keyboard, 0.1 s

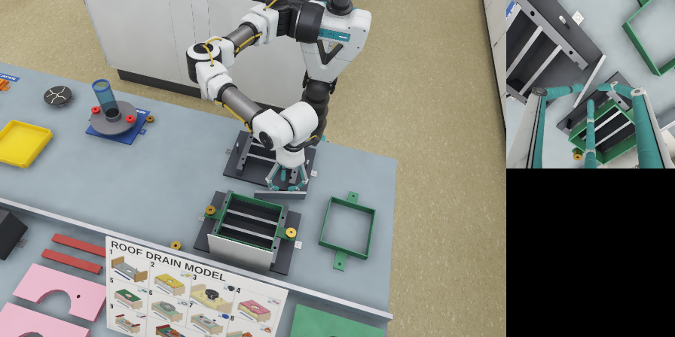R 136 914 566, 0 100 0, 0 0 -100, 32, tips 0 -23 199, 19 11 199, -20 11 200. Base. Camera 1861, 4 83 56, 100 -5 0

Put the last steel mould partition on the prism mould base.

> f11
